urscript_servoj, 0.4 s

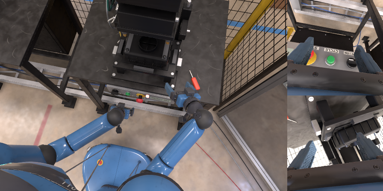R joints 30 -4 119 48 -82 -35, 514 -274 1108, 72 44 -54, -35 90 27, 94. L joints -45 -2 89 -19 -70 49, 414 -24 875, 43 0 -90, 0 100 0, 94. Torso joints 830. Camera 163 -186 1969, 30 6 -95, 20 -98 0
servoj([0.5184, -0.0713, 2.0728, 0.8394, -1.4296, -0.6112]) # right
rq_move(1) # right
servoj([-0.7873, -0.0391, 1.5568, -0.3268, -1.2135, 0.8562]) # left
rq_move(0) # left
set_torso([0.830])

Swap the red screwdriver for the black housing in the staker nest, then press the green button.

halt
